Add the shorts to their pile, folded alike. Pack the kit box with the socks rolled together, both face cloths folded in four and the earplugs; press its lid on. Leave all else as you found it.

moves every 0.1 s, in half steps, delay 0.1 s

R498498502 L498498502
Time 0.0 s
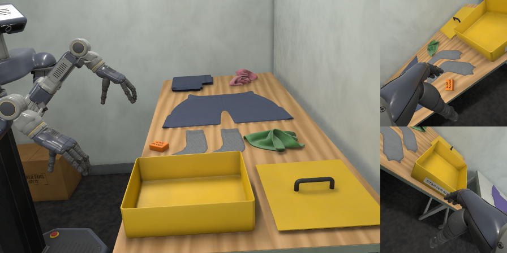C522 R400619483500600500600500491096t515488623i521606624m504606625r487607622l472604602e319619464 L423596571500600500400500509096t515512623i521394624m504394625r487393622l472396602e342595562

B500502500
B501507500
L498500504 B501515501
B502523502
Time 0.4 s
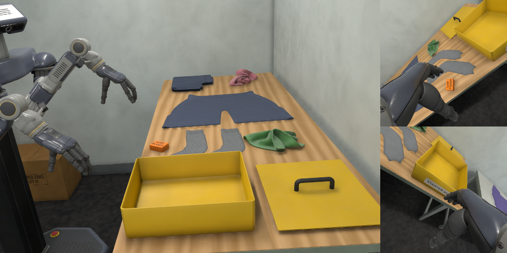C522 R400619485500600501600500491096t515488623i521606624m504606625r487607622l472604602e319619465 L423596573500600501400500509096t515512623i521394624m504394625r487393622l472396602e342595563

B502530502
B503536502
B504542502
B504547503
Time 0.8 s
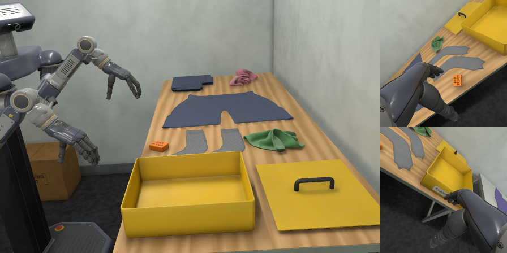C522 R403619500500600500600500492096t515488623i521606624m504606625r487607622l472604602e322618477 L426596588500600500400500508096t515512623i521394624m504394625r487393622l472396602e345595575

B504553503
B505558503
B505562503
B505564504
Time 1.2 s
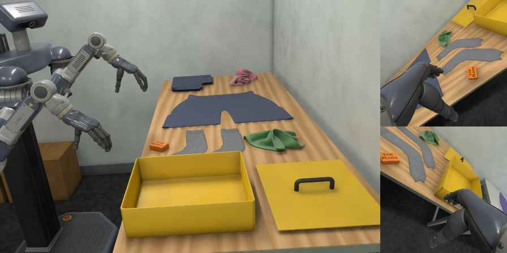C522 R408619524500600500600500492096t515488623i521606624m504606625r487607622l472604602e327618500 L430596613500600500400500508096t515512623i521394624m504394625r487393622l472396602e349595598

B505567504
B506569504
B506570504
B506570504
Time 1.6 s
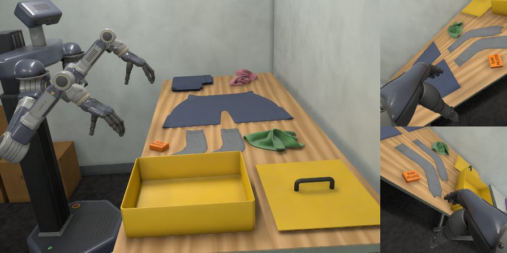C522 R414619555500600500600500494096t515488623i521606624m504606625r487607622l472604602e333618530 L435596644500600500400500506096t515512623i521394624m504394625r487393622l472396602e354595628

B506570504
B506569504
B505567504
B505564504
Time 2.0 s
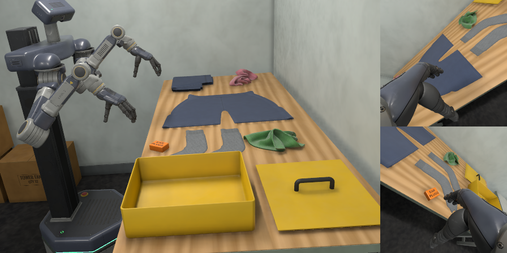C522 R420619587500600500600500495096t515488623i521606624m504606625r487607622l472604602e339619561 L439596676500600500400500505096t515512623i521394624m504394625r487393622l472396602e358595659

B505560504
B505556504
B504551503
B503546502
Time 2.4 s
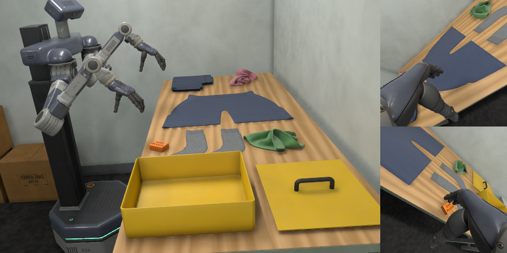C522 R424619614500600500600500496096t515488623i521606624m504606625r487607622l472604602e344619588 L443596703500600500400500504096t515512623i521394624m504394625r487393622l472396602e362595686

B503540502
B503533502
B502526502
B502520501
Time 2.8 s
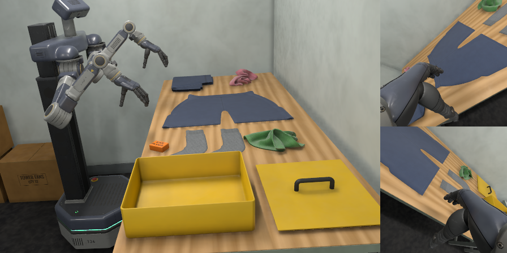C522 R427619632500600500600500497096t515488623i521606624m504606625r487607622l472604602e347619606 L445596721500600500400500503096t515512623i521394624m504394625r487393622l472396602e364596705

B501513501
hold
hold
hold
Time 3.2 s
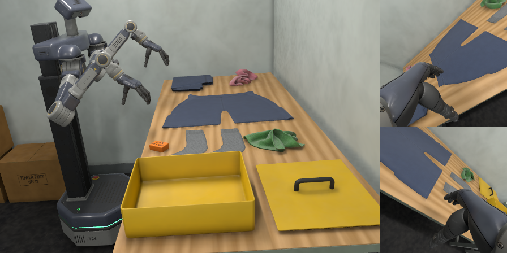C522 R428619636500600500600500497096t515488623i521606624m504606625r487607622l472604602e348619612 L446596726500600500400500503096t515512623i521394624m504394625r487393622l472396602e365595711

hold
hold
hold
hold
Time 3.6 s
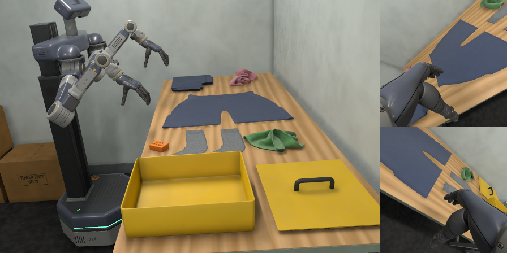C522 R427619636500600500600500497096t515488623i521606624m504606625r487607622l472604602e348619612 L445596725500600500400500503096t515512623i521394624m504394625r487393622l472396602e365595711

hold
hold
L502496528500494500500
L505494554500488500500
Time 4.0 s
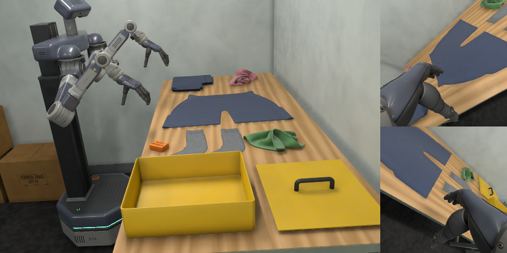C522 R427619636500600500600500497096t515488623i521606624m504606625r487607622l472604602e348619612 L445596726500600500400500503096t515512623i521394624m504394625r487393622l472396602e365595711

L508492566500486500500
L510490568500486500500
L510490570500484500500e530484506
L508490572500484500500
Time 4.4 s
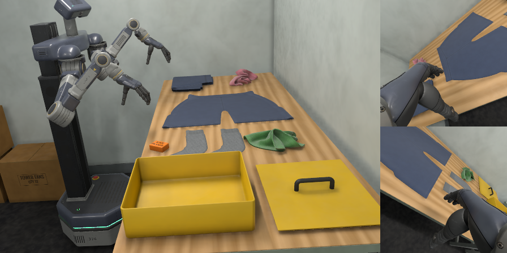C522 R428619636500600500600500497096t515488623i521606624m504606625r487607622l472604602e348619612 L448595740500600500400500492096t515512623i521394624m504394625r487393622l472396602e371594712

L508490576500482500500
L511492578500482500500
L511490580500482500500
L511490582500482500500e545484517
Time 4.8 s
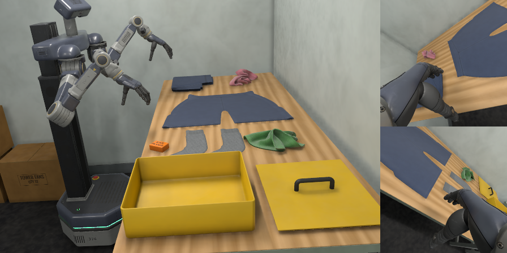C522 R427619636500600500600500497096t515488623i521606624m504606625r487607622l472604602e348618612 L450593756500600500402500478096t515512623i521394624m504394625r487393622l472396602e380591714

L511490584500482498500e541480518
L511490584500482498500
L511488586500480500500
L511490584502480500500
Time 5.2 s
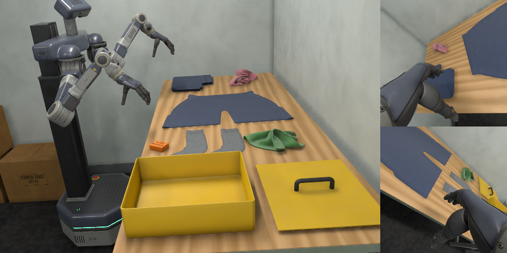C522 R427619636500600500600500497096t515488623i521606624m504606625r487607622l472604602e348618612 L453591774500600499406500465096t515512623i521394624m504394625r487393622l472396602e390586719

L511490584502480500500
L511490582500482500500e544476535
L511490580500482500500
L509490578500482498500
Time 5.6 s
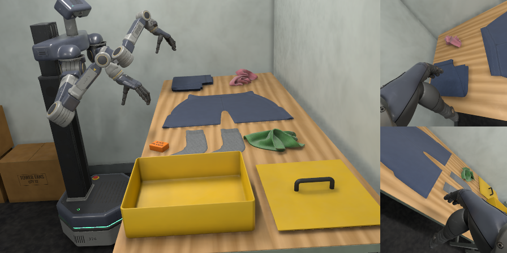C522 R428619636500600500600500497096t515488623i521606624m504606625r487607622l472604602e348619612 L456588792500600500413499452096t515512623i521394624m504394625r487393622l472396602e401582727

L508490576500482498500
L510490574500484500500
L510492572500484500500
L508492568500484500500e528488538
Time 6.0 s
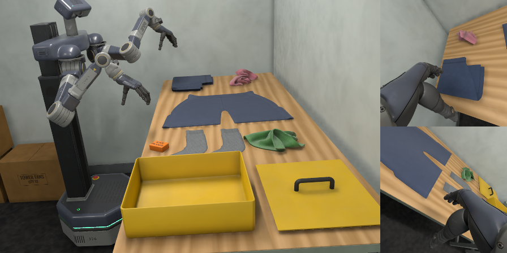C522 R427619636500600500600500497096t515488623i521606624m504606625r487607622l472604602e348619612 L458586808500600499420499440096t515512623i521394624m504394625r487393622l472396602e410579737

L506492564502486500500e524488537
L505492556502488498500e522490537
L504496534500492498500e513494523
L501500512
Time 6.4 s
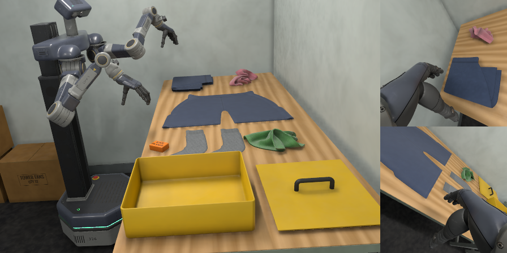C522 R427619636500600500600500497096t515488623i521606624m504606625r487607622l472604602e348619612 L460585821500600500426500433096t515512623i521394624m504394625r487393622l472396602e416576745

hold
hold
hold
L496500502
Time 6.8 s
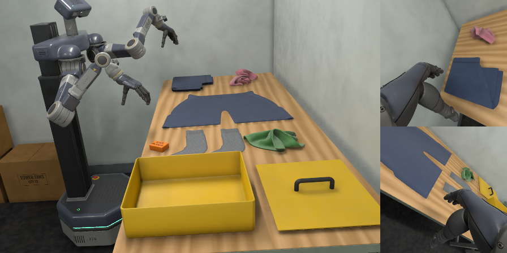C522 R427619636500600500600500497096t515488623i521606624m504606625r487607622l472604602e348619612 L460585821500600500426500432096t515512623i521394624m504394625r487393622l472396602e416576746

hold
L496498502
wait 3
B502500500
B507498500
